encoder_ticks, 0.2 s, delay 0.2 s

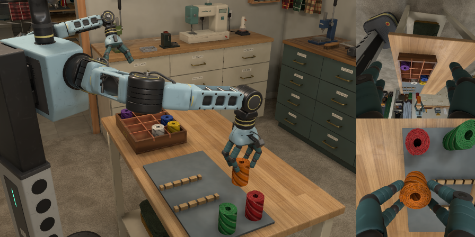R joints 62 105 -76 84 -82 78 2, 307 -641 146, 0 0 -100, -92 39 0, 38, tips 19 -27 130, 19 27 131, -19 28 131, -19 -27 131. L joints 89 48 -79 71 -65 95 8, 533 234 250, -14 -46 -88, 95 -30 0, 112, tips 19 66 131, 19 -66 131, -19 -66 131, -19 66 131. Torso joints 731. Base. Camera -504 -1116 748, 66 61 -44, 67 -74 0
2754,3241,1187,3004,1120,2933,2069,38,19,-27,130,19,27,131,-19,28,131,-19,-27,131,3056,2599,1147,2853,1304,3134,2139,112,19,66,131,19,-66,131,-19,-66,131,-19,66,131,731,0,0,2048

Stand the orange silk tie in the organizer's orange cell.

2763,3273,1231,3097,1113,2975,2139,23,19,-17,128,19,13,127,-19,12,127,-19,-12,127,3056,2600,1147,2854,1304,3134,2139,112,19,66,131,19,-66,131,-19,-66,131,-19,66,131,731,0,0,2048
